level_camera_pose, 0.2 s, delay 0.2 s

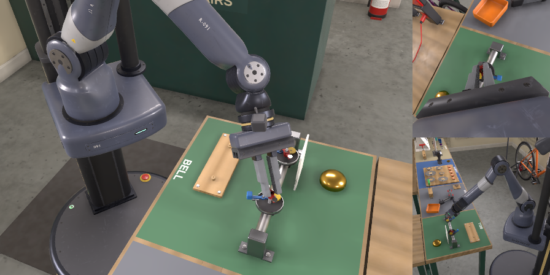R 110 584 478, 19 77 -61, -96 1 -29, 12. Base. Camera 1537, -2 68 73, 100 3 0
R528646370519577439404501471012 B500500500

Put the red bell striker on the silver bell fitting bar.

R527648370519577439404501471000
